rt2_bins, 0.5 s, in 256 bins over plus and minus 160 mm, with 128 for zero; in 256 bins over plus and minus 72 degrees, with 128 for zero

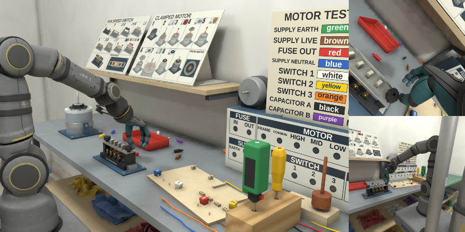R 442 103 87, 1 0 -100, 100 0 1, 25, tips 9 24 103, 20 62 106, 5 62 106. Base. Camera -135 -810 442, 61 76 -23, 78 -63 0

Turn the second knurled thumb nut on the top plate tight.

0 128 148 128 128 128 128 144 130 123 128 128 128 128 128 128 128 128 128 128
